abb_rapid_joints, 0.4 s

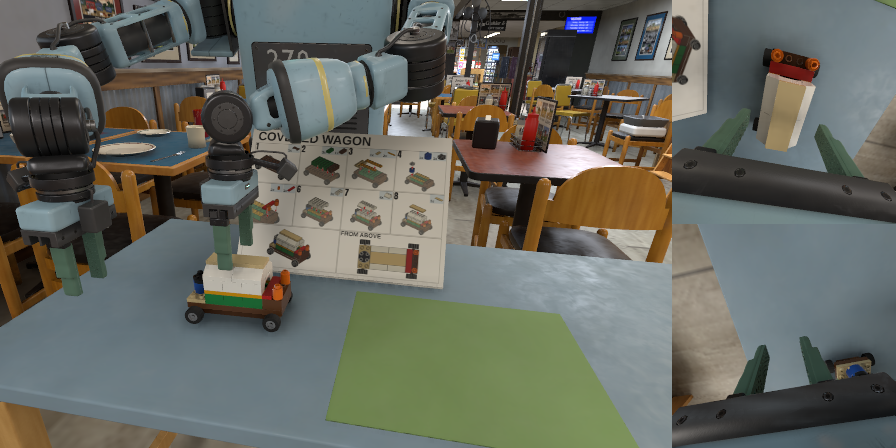R joints 84 29 -85 61 -104 76 -54, 583 -250 114, 1 -1 -100, -100 5 -1, 40. L joints 87 -3 -96 64 -105 77 -23, 478 -67 120, 2 0 -100, 100 -5 2, 83. Torso joints 486. Base. Camera 1044 137 401, -92 -7 -37, -9 100 2
T_ROB_R: MoveAbsJ [84.2,28.9,-85.4,61.2,-104.2,76.3,-54.0], vmax, fine, tool0;
T_ROB_R: g_MoveTo 39.7;
T_ROB_L: MoveAbsJ [86.9,-3.4,-96.4,63.8,-105.3,77.1,-22.8], vmax, fine, tool0;
T_ROB_L: g_MoveTo 82.6;
Set_torso [485.7];
Set_base [0.0,0.0,0.0];

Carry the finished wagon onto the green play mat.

T_ROB_R: MoveAbsJ [84.1,28.8,-85.4,61.0,-104.1,76.3,-54.1], vmax, fine, tool0;
T_ROB_L: MoveAbsJ [86.0,-3.9,-96.7,62.4,-105.4,76.4,-23.5], vmax, fine, tool0;
T_ROB_L: g_MoveTo 82.3;
Set_base [-0.1,0.0,0.0];
